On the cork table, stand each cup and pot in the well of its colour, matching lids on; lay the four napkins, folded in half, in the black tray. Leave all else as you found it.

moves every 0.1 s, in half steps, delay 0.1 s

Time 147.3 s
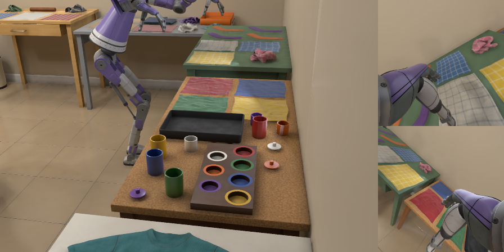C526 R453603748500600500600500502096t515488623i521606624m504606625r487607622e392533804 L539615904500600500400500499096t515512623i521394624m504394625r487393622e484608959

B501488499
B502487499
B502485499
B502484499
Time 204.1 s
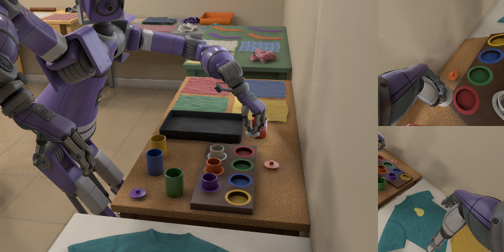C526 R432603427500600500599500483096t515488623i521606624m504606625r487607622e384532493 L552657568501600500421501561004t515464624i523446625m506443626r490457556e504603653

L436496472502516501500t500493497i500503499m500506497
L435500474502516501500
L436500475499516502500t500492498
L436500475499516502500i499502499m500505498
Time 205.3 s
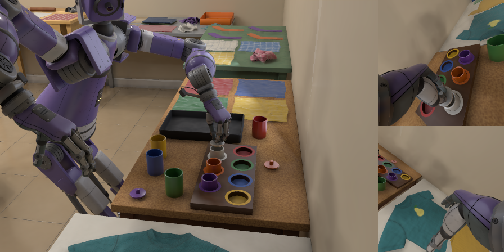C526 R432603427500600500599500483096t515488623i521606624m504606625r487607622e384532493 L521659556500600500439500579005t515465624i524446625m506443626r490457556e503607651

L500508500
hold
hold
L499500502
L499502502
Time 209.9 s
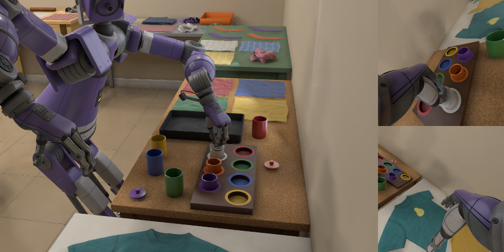C526 R432603427500600500599500483096t515488623i521606624m504606625r487607622e384532493 L521662556500600500439500580005t515464624i523446625m506443626r490457556e502609651

L500506500
L500508500e501498498
L500510500e501498498
L501510498
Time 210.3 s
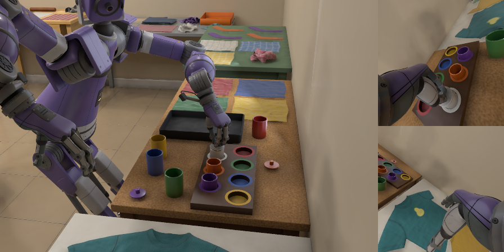C526 R432603427500600500599500483096t515488623i521606624m504606625r487607622e384533493 L521663556500600500439500579005t515464624i523446625m506443626r490457556e502609651

L500512500
L500514500
L499520502i499504499
L499526502t501489497i499504498m500506497
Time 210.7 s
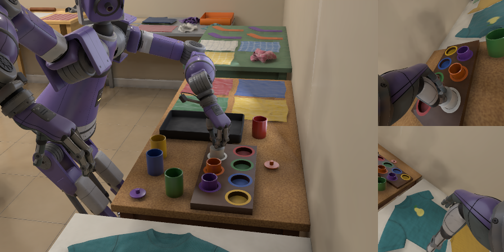C526 R432603427500600500599500483096t515488623i521606624m504606625r487607622e384532493 L521664556500600499439501580005t515465624i523447625m506443625r490457556e502609651

L499530502t501488496i499505498
L499534502
hold
L500534503
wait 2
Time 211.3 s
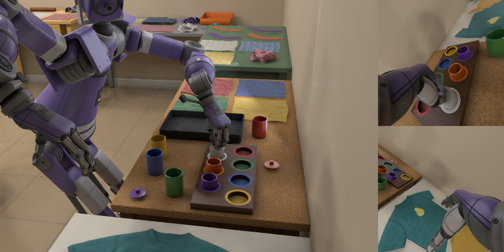C526 R432603427500600500599500483096t515488623i521606624m504606625r487607622e384533493 L521664556500600499440501580005t515465624i523448625m506444625r490457556e502610651

L499526502
L499518502
L499510502
L499502502
L499496502
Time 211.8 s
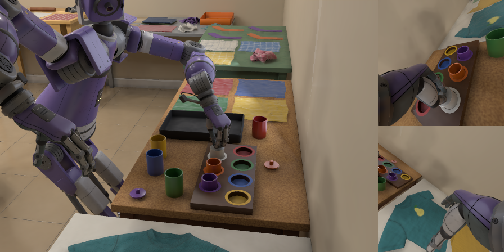C526 R432603427500600500599500483096t515488623i521606624m504606625r487607622e384533493 L521664556500600500439500580004t515465624i523447625m506443625r490457556e502610651

L499492502
Lt501492498i499503499m500505498
L500496500
hold
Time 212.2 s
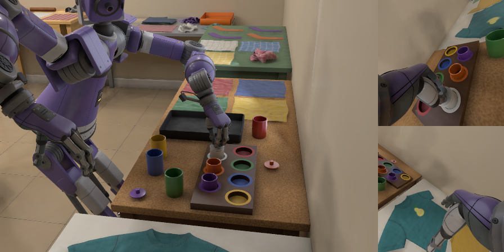C526 R432603427500600500599500483096t515488623i521606624m504606625r487607622e384533493 L521663556500600500439500579005t515465624i523447625m506443625r490457556e502609651

Lt500492498
hold
L500504500
L500506500
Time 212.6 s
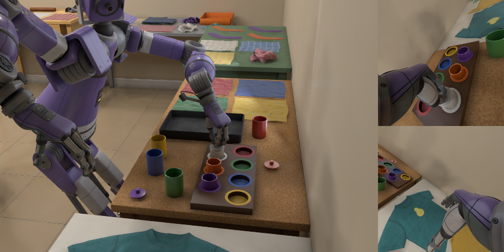C526 R432603427500600500599500483096t515488623i521606624m504606625r487607622e384533493 L521663556500600500439500579005t515465624i523447625m506443625r490457556e502609651

L500508500
hold
L500504500
hold
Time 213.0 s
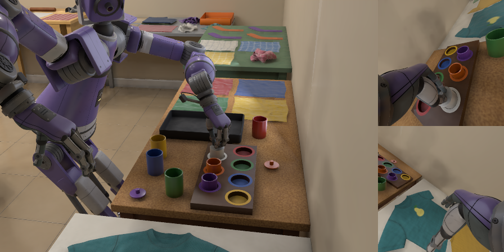C526 R432603427500600500599500483096t515488623i521606624m504606625r487607622e384533493 L521664556500600500439500580005t515465624i523447625m506443625r490457556e502610651

hold
Lt500496499i500502499m500503499
Lt500501500i500501500m500501500
Li500499500m500499500
Lt500502500i500498500m500498500
Lt500502500i500497500m500497500
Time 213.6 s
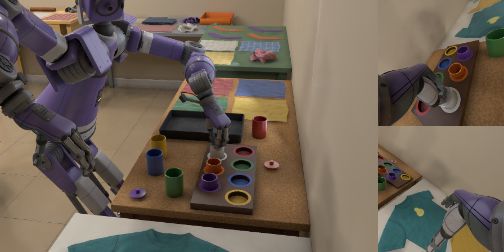C526 R432603427500600500599500483096t515488623i521606624m504606625r487607622e384533493 L521664556500600500439500580006t515466624i524447625m506443626r490457556e502610651

Lt500503500i500496500m500497500
Lt500509500i500488500m500491500r500501504
Lt500513500i500487500m500490500r500502506
Lt500514500m500490500r500503507
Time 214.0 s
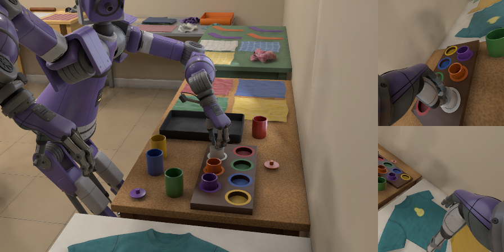C526 R432603427500600500599500483096t515488623i521606624m504606625r487607622e384533493 L521664556500600500439500580014t515468624i524441625m506439625r490457557e502610651

Lt500511500i500494500m500493500r500501505
Lt500501500i500496500r500500504
Lt500496500
Lt500494500r500500502
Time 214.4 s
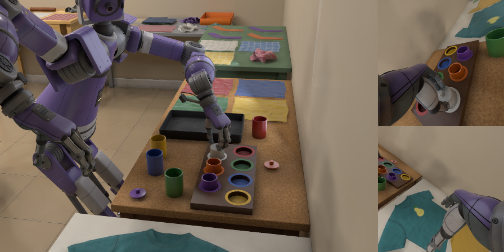C526 R432603427500600500599500483096t515488623i521606624m504606625r487607622e384533493 L521664556500600500439500580037t515482624i524431625m506429625r490460564e502610651

hold
Lt500499500i500498500m500498500
Lt500495499i500501500m500502500r500500499
Lt501493499i500503500m500503500r500500497
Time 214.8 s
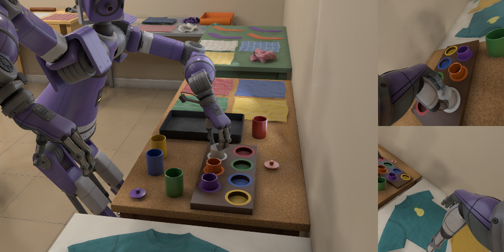C526 R432603427500600500599500483096t515488623i521606624m504606625r487607622e384533493 L521664556500600500439500579033t515477624i524429625m506428625r490460566e502610651

Lm500504500
Lt500494499i500504500m500504499r500500497
Rr500498500 Lt500494499i500505499m500504499r500500497
Ri501500500m501500500r500475500 Lt500494499i499505499m500504499
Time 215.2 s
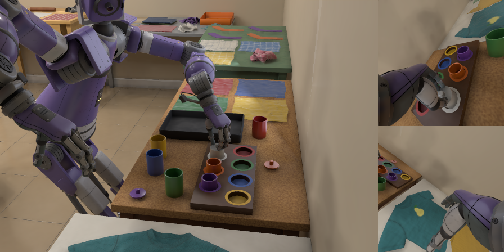C526 R432603427500600500599500483096t515488623i521606624m504606625r487607622e384533493 L521664556500600500439500579024t516470623i524432625m506431625r490460563e502610651

Ri502500500m502500500r501445484 Lm500503499r500500497
Rr502440459 Lm500502500r500499497
Ri502500500r503461446
Rr502488463 Lr500499497
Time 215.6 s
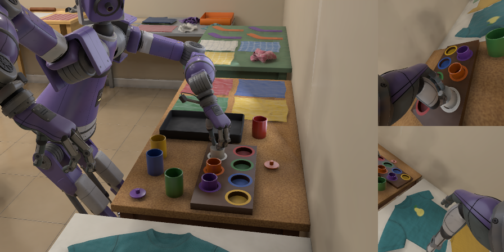C526 R432603427500600500599500483096t515488623i523605624m506606625r489545595e384533493 L521664556500600500439500579014t516465622i523436624m506436624r490459559e502610651

Rr501499483
Rr500500495 Lr500499498
hold
L500498500t500504501i501498501m500498501
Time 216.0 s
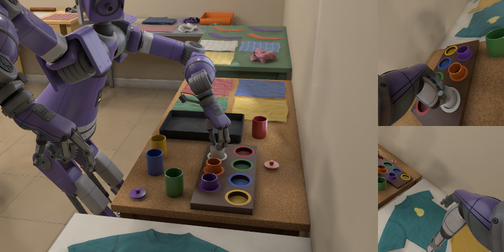C526 R432603427500600500599500483096t515488623i524605624m506606625r490540567e384533493 L521664556500600500439500579013t516464622i523436624m506436624r490458556e502610651

L500490500t500506501i501497501m500497501r500500501
L500478500t499507502r500500502
L500464500t499509502i500496501m500496501r500502507
L502454501i500496500e509468502
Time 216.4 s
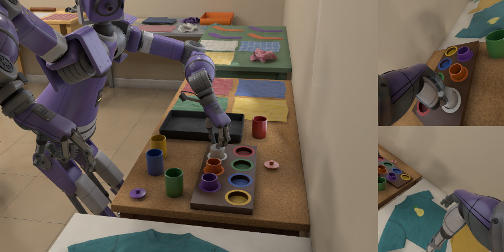C526 R432603427500600500599500483096t515488623i524605624m506606625r490540566e384533493 L521662556500600500439500579021t516469623i524434625m506433625r490458557e502609651

L507450508t500510500i500491500m500492500r500501506
L515452516500498500500t500513500i500487500m500487500r500500504
L532466534500494500500t500517500i500484500m500484500
L549480549500490500500t500517500i500484500m500483500
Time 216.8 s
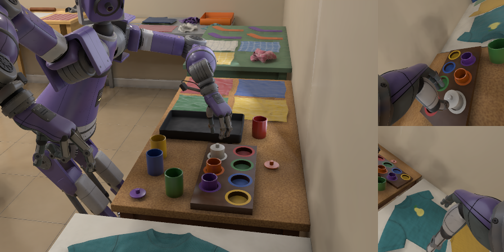C526 R432603427500600500599500483096t515488623i524605624m506606625r490540566e384533493 L523652558500600500439500579046t515483625i524422625m506422625r490459565e504602655

L559492559500488500500m500489500
L564494565500488500500
L564494568500488500500
L567496570500488500500e489484542
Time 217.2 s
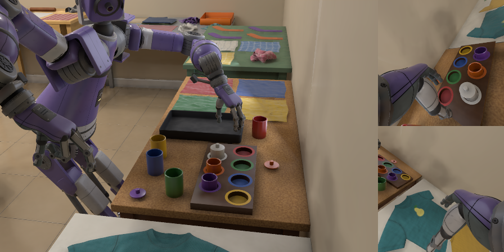C526 R432603427500600500599500483096t515488623i524605624m506606625r490540566e384533493 L534649569500600500433500574073t515497625i524409625m506409625r490459566e502601661

L567496567500488500500
L567494567500488500500
L563494567500488500500
L564496568500488500500
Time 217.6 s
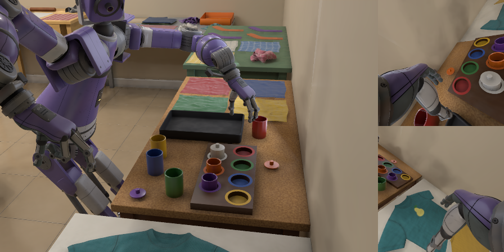C526 R432603427500600500599500483096t515488623i524605624m506606625r490540566e384533493 L548648583500600500427500568074t515498624i524409625m506409625r490459566e500598669

L564496565500488500500
L559496561501488498500
L549496551501490498500
L540496540500492500500e499490504
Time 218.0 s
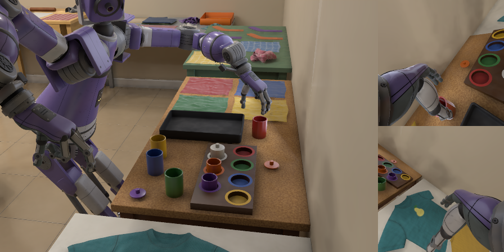C526 R433603427500600500599500483096t515488623i524605624m506606625r490540566e384533493 L562647598500600500421500561074t515498624i524409625m506409625r490459566e498598673

L527498527500494500500
L518498519
L508500509
hold
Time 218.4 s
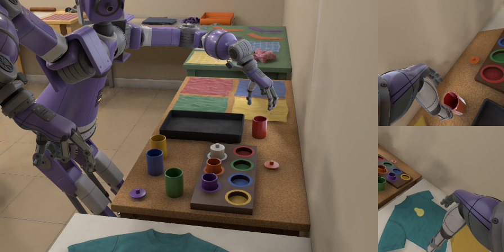C526 R432603427500600500599500483096t515488623i524605624m506606625r490540566e384533493 L567647603500600500419500558074t515498624i524409625m506409625r490459566e498596674

hold
L500510500t500499500i500501500m500501500
L500522500
L502538501
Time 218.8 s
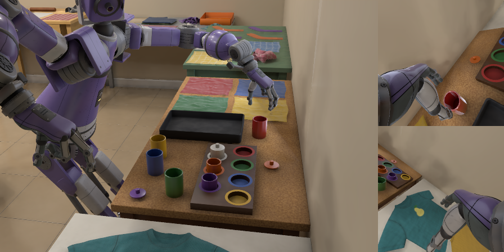C526 R432603427500600500599500483096t515488623i524605624m506606625r490540566e384533493 L567648603500600500419500558073t515497624i524409625m506409625r490459566e498597674

L503548500
L503554500
L501558498
L503556500
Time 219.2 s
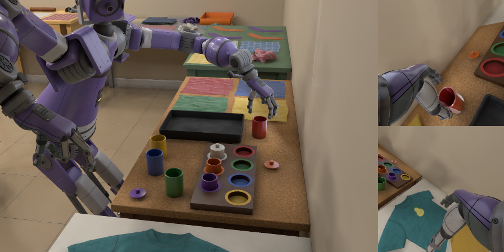C526 R432603427500600500599500483096t515488623i524605624m506606625r490540566e384533493 L568658603500600500419500558072t515497624i524410625m506410625r490459566e497601673

L503554500
L503540502
L502528501
L500514500
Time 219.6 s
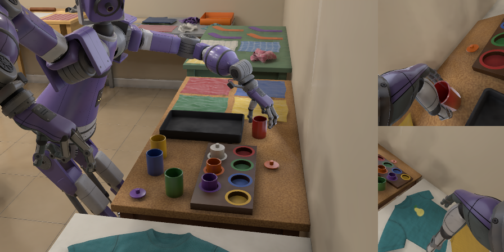C526 R433603427500600500599500483096t515488623i524605624m506606625r490540566e384533493 L568668604500600500419500558072t515497624i524410625m506410625r490459566e497606671

hold
hold
Lt500497500i500503500m500503500
Lt500495500i500505500m500505500
Li500505500m500505500
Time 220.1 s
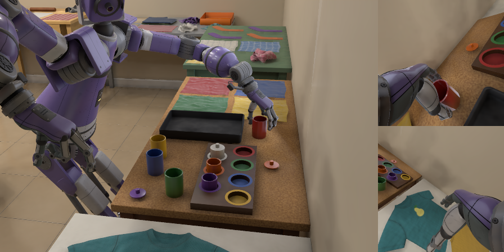C526 R432603427500600500599500483096t515488623i524605624m506606625r490540566e384533493 L568669603500600500419500558070t515496624i524411625m506411625r490459566e497607670

Lt500495500i500505500m500505500
Lt500496500i500505500m500505500
Lt500496500i500505500m500505500
Lt500501500i500505500m500505500
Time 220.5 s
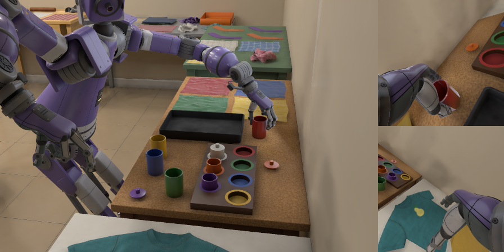C526 R432603427500600500599500483096t515488623i524605624m506606625r490540566e384533493 L568669603500600500419500558058t515491624i524418625m506417625r490459566e497607670

Lt500501500i500505500m500505500
Li500501500m500505500
Li500499500m500505500
Lm500505500
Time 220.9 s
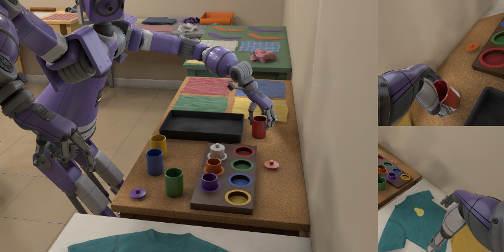C526 R432603427500600500599500483096t515488623i524605624m506606625r490540566e384533493 L568669603500600500419500558055t515492624i524421625m506424626r490459566e497607670

Lt500495500i500502500m500501499
Lt500488500i500506500m500503499r500500498
Lt501482499i499509499m500506498r500500497
Lm500508498
Lt501483498i499509499m500510498r500500497
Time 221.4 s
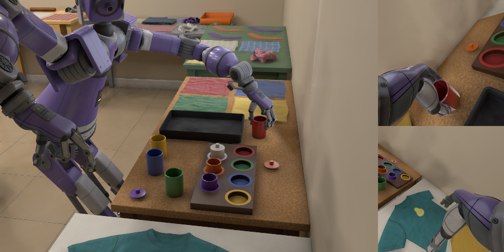C526 R432603427500600500599500483096t515488623i524605624m506606625r490540566e384533493 L568669603500600500419500558051t515489625i524422625m506424625r490459563e497607670

Lr500500497
hold
Lr500500497
L500498500
L500490500e502488501
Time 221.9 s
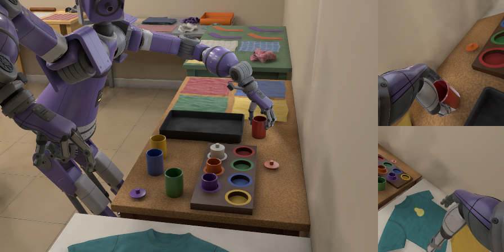C526 R432603427500600500599500483096t515488623i524605624m506606625r490540566e384533493 L568669603500600500419500558051t515489625i524423625m506425625r490459559e497607670

L500478500m500508498r500499498
L501460498
L498452499
L496444489r500499499
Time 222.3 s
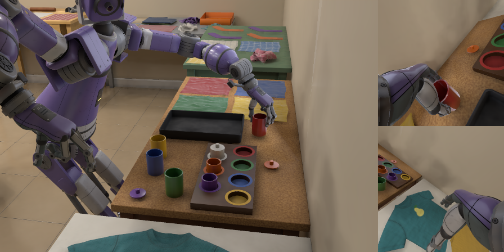C526 R433603427500600500599500483096t515488623i524605624m506606625r490540566e384532493 L568665603500600500419500558051t515489625i524423626m506425626r490458557e497604671

L488450476
L478470456
L469486442
L465498434e513498472
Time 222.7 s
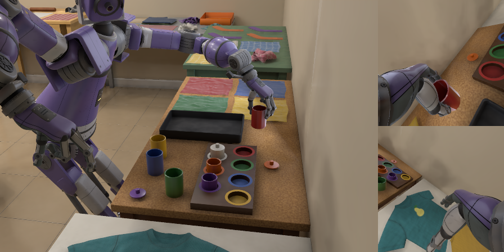C526 R432603427500600500599500483096t515488623i524605624m506606625r490540566e384532493 L566655599500600500419501558051t515489625i524423626m506425626r490457556e498601671

L466500432
L467498433
L465498434
L465500434
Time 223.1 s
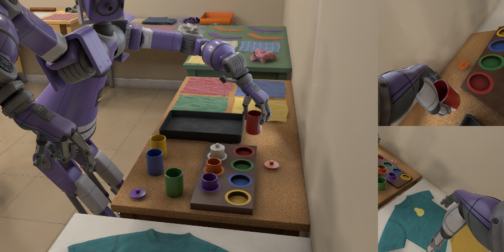C526 R433603427500600500599500483096t515488623i524605624m506606625r490540566e384532493 L559655585500600500419500558051t515489625i524423626m506425626r490457556e501601664

L466500432
L467500433e512500454
L468500439
L476506452
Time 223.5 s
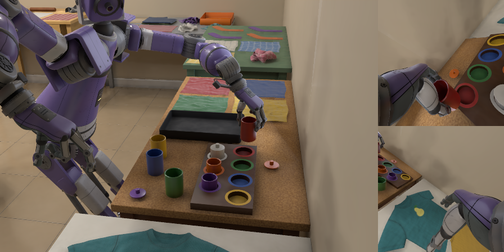C526 R432603427500600500599500483096t515488623i524605624m506606625r490540566e384532493 L552655571500600500419500558051t515489625i524423626m506425626r490457556e503603656

L482514464
L490520483
L495526494
L498526499
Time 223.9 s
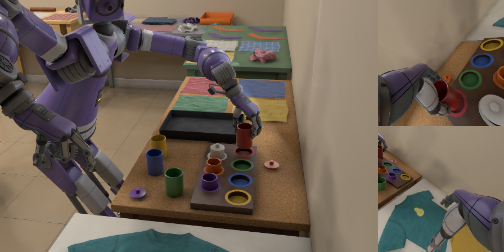C526 R432603427500600500599500483096t515488623i524605624m506606625r490540566e384532493 L548658563500600500419500558051t515489625i524423626m506425626r490457556e504604650

L498522499
L500512500
hold
hold
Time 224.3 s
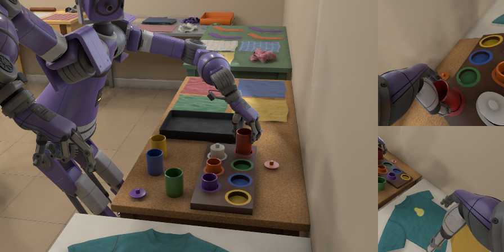C526 R432603427500600500599500483096t515488623i524605624m506606625r490540566e384532493 L547662563500600500419500558051t515489625i524423626m506425626r490457556e503607649

hold
L500500500
L503502500
L503504500
L500504500
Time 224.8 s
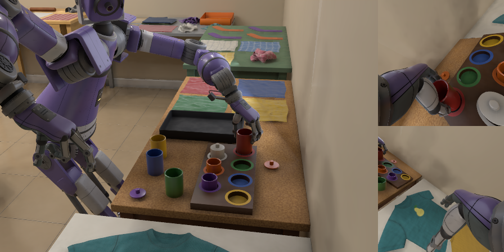C526 R432603427500600500599500483096t515488623i524605624m506606625r490540566e384532493 L548663563500600500419500558051t515489625i524423626m506425626r490457556e503607649

L499506502
L500506500
L502506501
L500506500
